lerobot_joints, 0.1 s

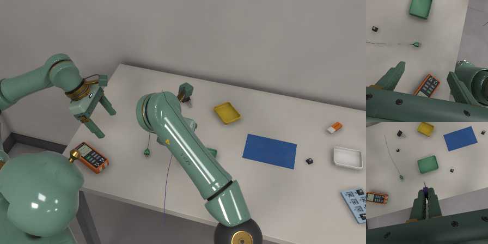R joints 124 11 -65 93 -141 126 10, 535 24 296, 43 22 -88, 46 -89 1, 7. L joints 84 74 -39 122 -110 107 -42, 477 287 174, 26 -39 -88, -83 -56 0, 85. Torso joints 167. Base. Camera 117 -456 1041, 45 50 -74, 74 -67 0
{"right_j1.pos": 123.7, "right_j2.pos": 11.0, "right_j3.pos": -64.9, "right_j4.pos": 93.3, "right_j5.pos": -140.8, "right_j6.pos": 126.2, "right_j7.pos": 9.7, "right_grip.pos": 6, "left_j1.pos": 83.6, "left_j2.pos": 74.5, "left_j3.pos": -39.4, "left_j4.pos": 122.1, "left_j5.pos": -110.1, "left_j6.pos": 107.5, "left_j7.pos": -42.2, "left_grip.pos": 78, "t1.pos": 167.5, "forward.pos": 0.0, "left.pos": 0.0, "turn_left.pos": 0.0}

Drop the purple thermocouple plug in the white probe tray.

{"right_j1.pos": 123.7, "right_j2.pos": 11.0, "right_j3.pos": -64.9, "right_j4.pos": 93.4, "right_j5.pos": -140.8, "right_j6.pos": 126.2, "right_j7.pos": 9.7, "right_grip.pos": 0, "left_j1.pos": 83.6, "left_j2.pos": 74.5, "left_j3.pos": -39.4, "left_j4.pos": 122.1, "left_j5.pos": -110.1, "left_j6.pos": 107.5, "left_j7.pos": -42.2, "left_grip.pos": 78, "t1.pos": 167.5, "forward.pos": 22.5, "left.pos": -47.0, "turn_left.pos": 2.5}
